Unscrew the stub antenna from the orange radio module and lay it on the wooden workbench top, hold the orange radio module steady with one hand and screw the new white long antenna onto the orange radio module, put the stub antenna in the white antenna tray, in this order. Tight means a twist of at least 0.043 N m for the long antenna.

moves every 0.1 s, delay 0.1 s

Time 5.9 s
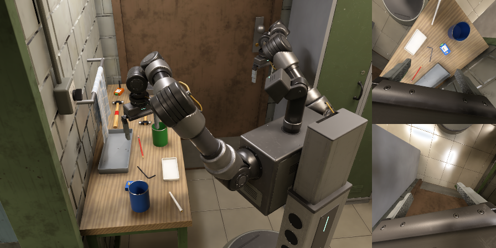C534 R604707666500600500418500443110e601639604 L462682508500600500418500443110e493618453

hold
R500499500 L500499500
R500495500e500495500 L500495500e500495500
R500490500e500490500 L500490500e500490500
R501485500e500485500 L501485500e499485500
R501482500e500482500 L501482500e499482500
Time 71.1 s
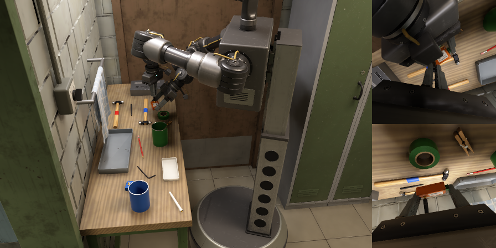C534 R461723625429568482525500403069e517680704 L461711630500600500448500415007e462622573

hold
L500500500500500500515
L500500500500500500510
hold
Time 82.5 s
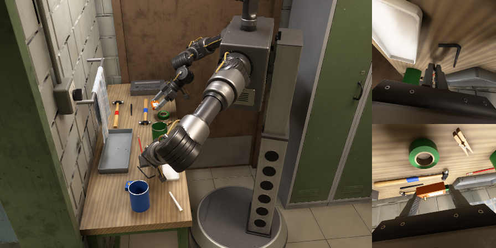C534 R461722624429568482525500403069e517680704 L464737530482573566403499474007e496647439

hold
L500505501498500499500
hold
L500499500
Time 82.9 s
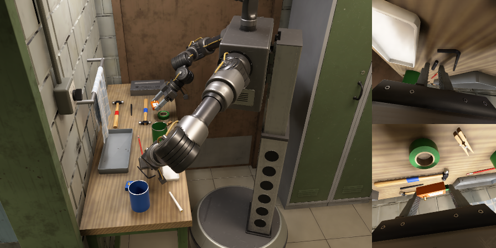C534 R461723625429568482525500403069e517681704 L464739530483574565403500474022e496648440

hold
hold
hold
hold
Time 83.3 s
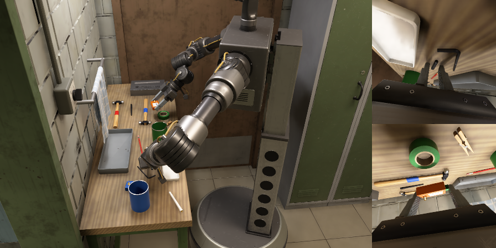C534 R461723625429568482525500403069e517680704 L464739530483574565403500474022e495648440

L500496499
L501492498
L502486496
L503480493498500499510
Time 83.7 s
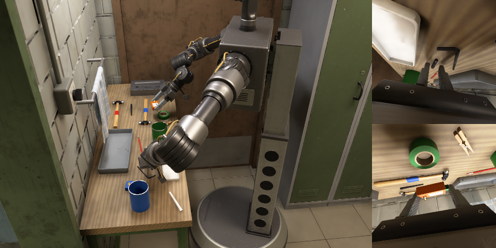C534 R461723625429568482525500403069e517680704 L464737529483574565403500474022e497646439

L507474485494499496500
L512470477490499494500
L518470467484499490500
L523472458478498487500
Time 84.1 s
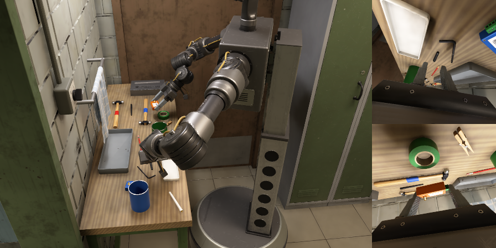C534 R461723625429568482525500403069e517680704 L468727522487581557404503473032e504638434

L527478450472497485500
L530485443468497484500
L532496438466496483500
L531504439466496484500e470499513
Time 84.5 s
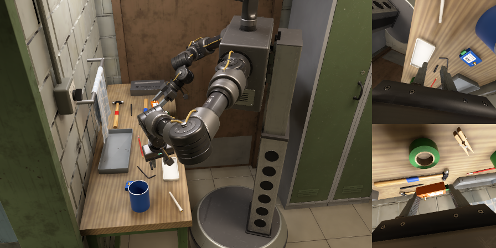C534 R461723625429568482525500403069e517680704 L477719505500596529406510468032e504635434

Re501501500 L525508452472497488500e470494515
L518509464478498491500e471490514
L514509471483498493500e475487514
Re499498501 L512508476486499494500e478490513
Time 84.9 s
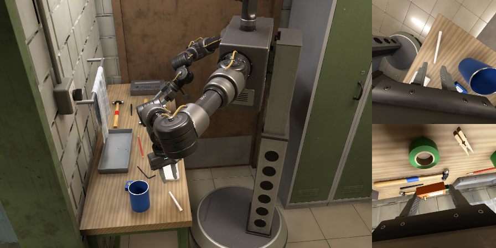C534 R461723624429568482525500403069e518681704 L488722484518598490410512458032e493632440

L510506481489499496500e483493511
L507505488492499498500
L503502494
hold
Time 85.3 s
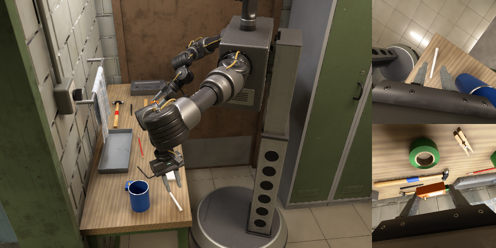C534 R461723625429568482525500403069e517680704 L491724477522595477411510456032e488630443

hold
hold
L500504500500500500492
L501509499
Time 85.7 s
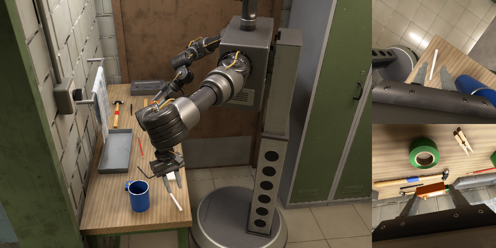C534 R461723625429568482525500403069e517680704 L491724477522595477411510456032e488630443

L502517498
L503523497
L503526496
L503526497
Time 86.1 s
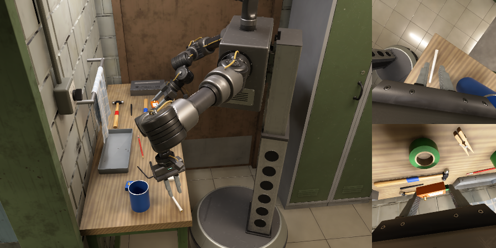C534 R461723625429568482525500403069e517680704 L492730477523595476411510456024e487633444

L503521497
L502515498
L502509499
L501505500
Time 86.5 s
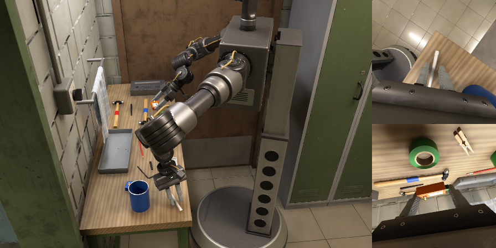C534 R461723625429568482525500403069e517680704 L493739475523595476411510455024e485637445

hold
hold
L500500500
L500500500500499500476
hold
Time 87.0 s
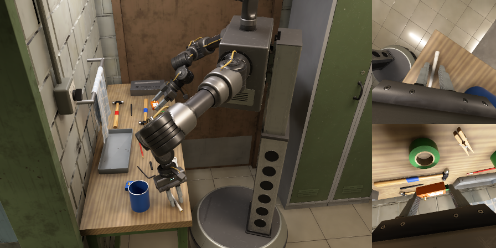C534 R461723625429568482525500403069e517680704 L493740475522595477411510456024e485637445

hold
hold
hold
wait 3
L500496500
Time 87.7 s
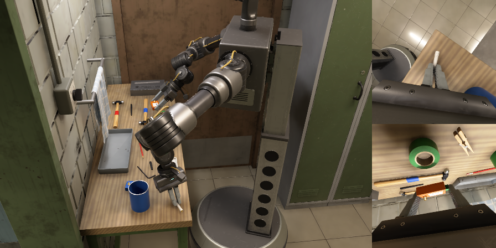C534 R461723625429568482525500403069e517680704 L493740475523595477411510455007e485637445

L500492501
L500485503502501499500
L499479506504502499500
L494473516510503498500
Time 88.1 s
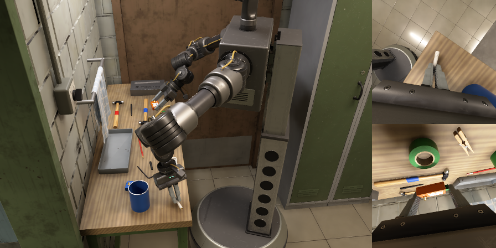C534 R461723625429568482525500403069e517680704 L493735476523595479411512456007e488635443

L490471528516505496500
L486470542523507495500e512487492
L484471552527509495500e506488496
L485470559527509496500
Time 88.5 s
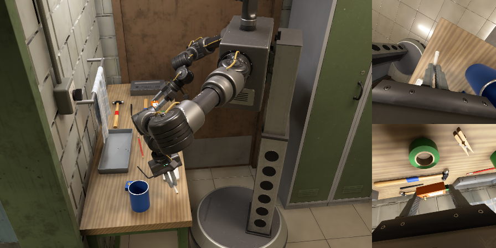C534 R461723625429568482525500403069e517680704 L488723491527596503409527470007e492630440

L487469561524508497500
L491466562519506498500
L494465561514504499500
L496465560511502500500e474482522
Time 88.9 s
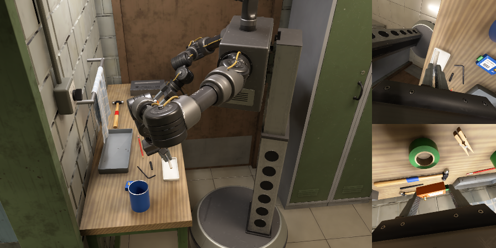C534 R461723624429568482525500403069e517680704 L484711514531592525408535486007e486627444

L497464561510502500500e472481524
L496465561511503500500e473485525
L495466562513503500500e475488525
L491469562517504501500e480492521
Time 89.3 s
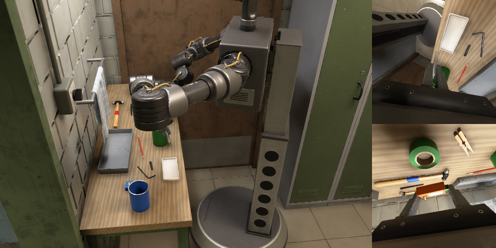C534 R461723625429568482525500403069e517680704 L482697538532587537407536495007e475620454

L488472563522504502500e485499517
L484476564527505504500
L480480566530505505500
L478489565529504505500
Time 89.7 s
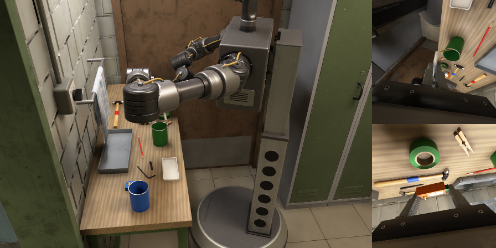C534 R461723625429568482525500403069e516680704 L478688560532575558406532511007e471620459

L479497565527503506500
L480507564523502506500e476531532
L481514563520501505500
L481519562517500505500
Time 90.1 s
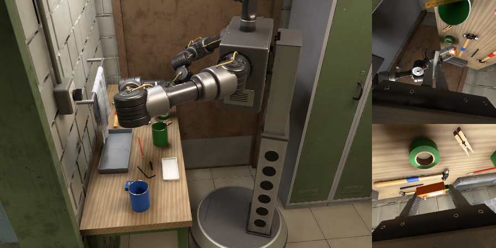C534 R461723625429568482525500403069e516680704 L470687585531554578405519525007e462631469

L482521561516499505500
L483522560515498505500
L485522558514498505500e489538546
L488521554512498504500
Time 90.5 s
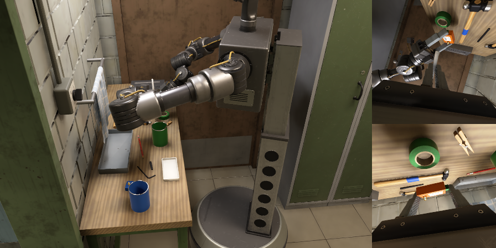C534 R461723625429568482525500403069e516680704 L463695609529538588404507528007e454646486

L493518547509499503500
L498517537505499502500
L501514527503499501500
L502513516
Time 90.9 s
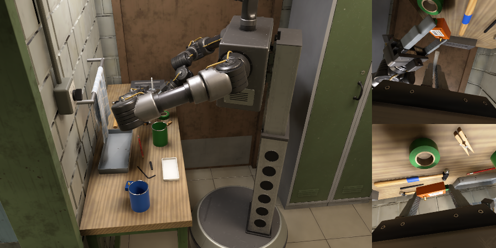C534 R461723625429568482525500403069e517680704 L460702627527530592404500528007e452657503

L502510509
L501507504
L501505501
hold
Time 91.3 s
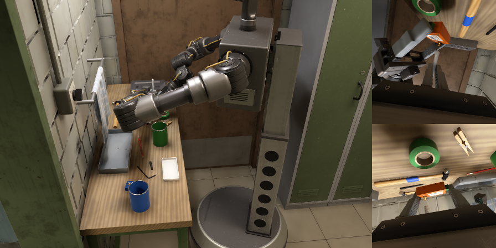C534 R461723625429568482525500403069e517680704 L461705630526529592404500527007e453661507

hold
L500500500
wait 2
L500501500
L500502500
L501504501
L501505501
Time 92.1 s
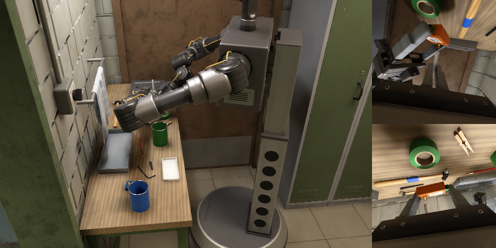C534 R461723625429568482525500403069e517680704 L461706630526529592404500527007e453662507

L501505501
L500504500
L500503500
L500503500
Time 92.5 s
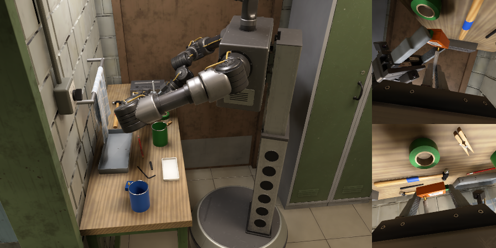C534 R461723625429568482525500403069e517680704 L461708630526529592404500527007e453663508

L500502500
L500501500
hold
L500501500
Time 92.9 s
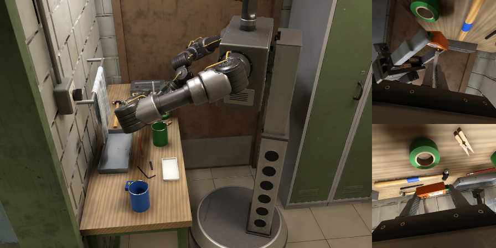C534 R461723625429568482525500403069e517680704 L461709630526529592404500527007e453664508

hold
hold
L500501500500500500515
L500501500500500500512
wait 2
L500499500498500501500
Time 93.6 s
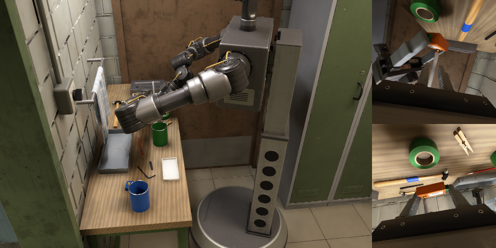C534 R461723625429568482525500403069e517680704 L461709630526529592404500527019e453664508

L501498501495500502500
L501497501490500503500e491476508
L501496502483500505500
L500493502477500506500
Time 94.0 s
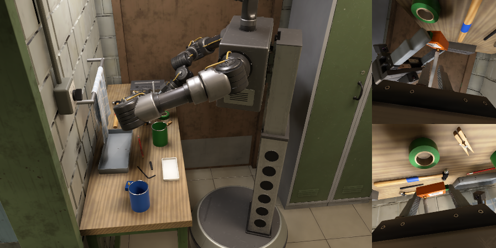C534 R461723624429568482525500403069e517680704 L461709630526535590404500527019e452660510

L501491502471500508500
L501491501468500509500
L501490500466500510500e499429560
L500490499466500510500e508431568
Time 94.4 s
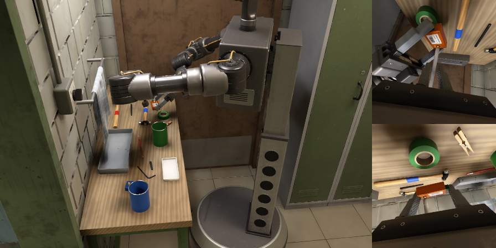C534 R461723625429568482525500403069e517680704 L461706631520567571404500527019e447638522

L499489499466500510500e517438572
L500490499467499509500e526449575
L501491499468497508500e533459575
L501494499471490506500
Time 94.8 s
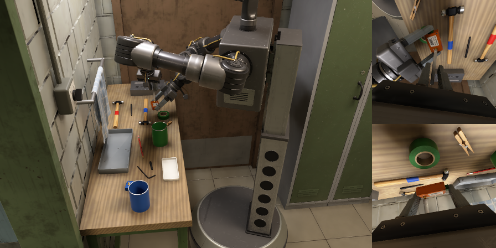C534 R461723625429568482525500403069e517680704 L461702631509593535404500527019e452614548

L501495500477480503500
L501497500484468501500
L501499499491457499500
L501500499496453499500
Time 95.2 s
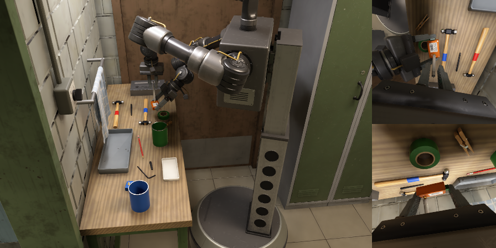C534 R461723625429568482525500403069e517680704 L461700631500600504400500502019e463608570

L500500499499455499500e499509503
L500500500499464500500
L500500500500475500500
L501500500500485500500
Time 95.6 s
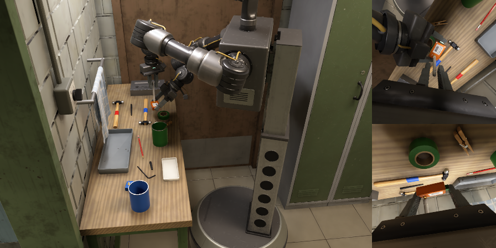C534 R461723624429568482525500403069e517680704 L461700630500600501416500446019e464611572

L500500500
hold
hold
hold
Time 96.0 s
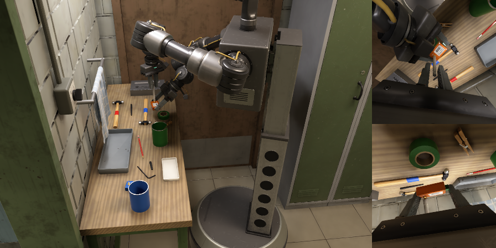C534 R461723625429568482525500403069e517680704 L461700630500600500424500435019e463613572

L500500500500500500481
hold
hold
hold
hold
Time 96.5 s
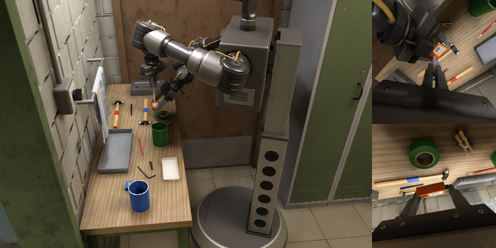C534 R461723625429568482525500403069e518680704 L461700630500600500424500435007e463613572

hold
L501500500500508500500
L501500500500523500500
L501500500500538500500
L500499500500549500500e504487500
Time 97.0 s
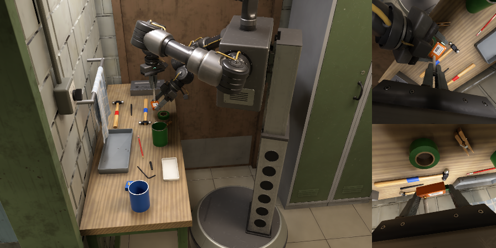C534 R461723625429568482525500403069e518680704 L461700630500600500416500445006e464612572

L500499500500555500500
L500500500500557500500
L501500500500557500500e507484502
L501500500501557500500
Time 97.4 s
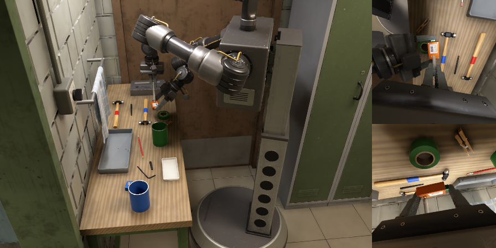C534 R461723625429568482525500403069e517680704 L461700630500600500401500514006e466607573

L501499500501558500500
L501499500500557500500e504493502
L500499500500556500500
L500500500500557500500e501497499
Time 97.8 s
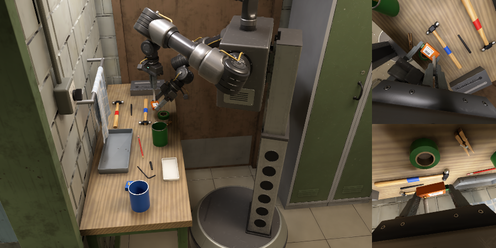C534 R461723625429568482525500403069e517680704 L461700630500600500447500585006e469601574

L500500500501557500500e499500499
L501499500501557500500e498501498
L500499500501557500500e499500499
L500499500500557500500e499501499
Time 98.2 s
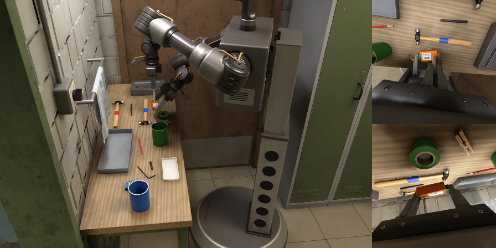C534 R461723625429568482525500403069e517680704 L461700630500600500513500599006e469601574

L500499501500557500500e499501499
L500499501501556500500e499500499
L501500501501557500500e499500499
L501499500501557500500e499500499
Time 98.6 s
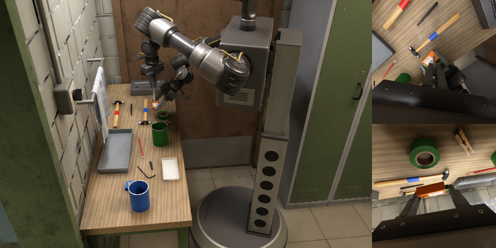C534 R461723625429568482525500403069e517680704 L461700630500600500585500553006e469601574

L501499500501557500500e499500499
L500499500501558500500e499500499
L500499501501557500500e499501499
L500499501500557500500e500500499
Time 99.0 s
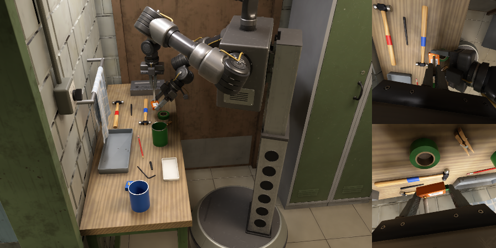C534 R461723625429568482525500403069e517680704 L461700630500600500599500487006e469601574

L501499501501553500500e499500499
L501499500501547500500e499498498
L501499500501534499500
L501499500500517499500
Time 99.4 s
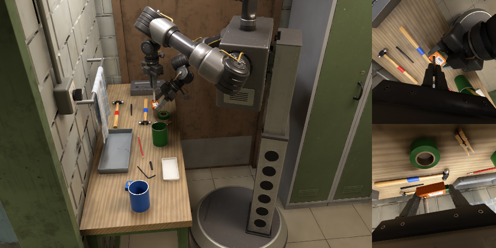C534 R461723625429568482525500403069e517680704 L461700630499600500561500420006e469601574

hold
L501499501501501499500
L501499501501500499500
L501499500501500499514
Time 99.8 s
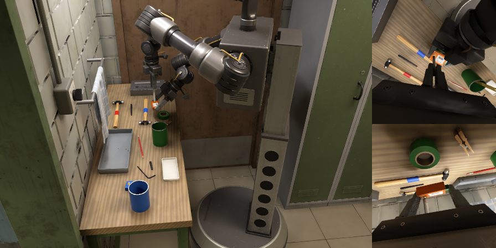C534 R461723625429568482525500403069e517680704 L461700630500600500553500415006e469600575

L501499500501499499510
hold
hold
L500500500500497500500
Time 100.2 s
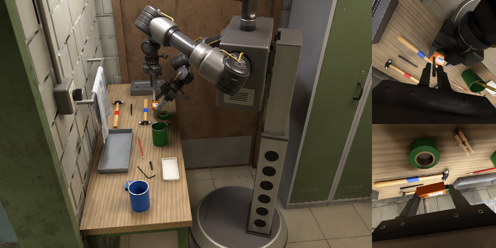C534 R461723625429568482525500403069e517680704 L461700630500600501553501415016e469600574

L500500500500485500500
L500500500500470500500
L500500500500456499500
L499500499500448499500
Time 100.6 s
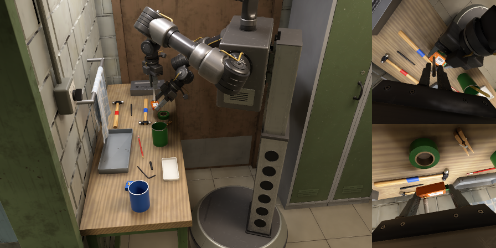C534 R461723625429568482525500403069e517680704 L461700631500600501574501433016e468603573

L499500499500444499500
L500500500499443500500
L501500500499444500500
L501500500500443500500
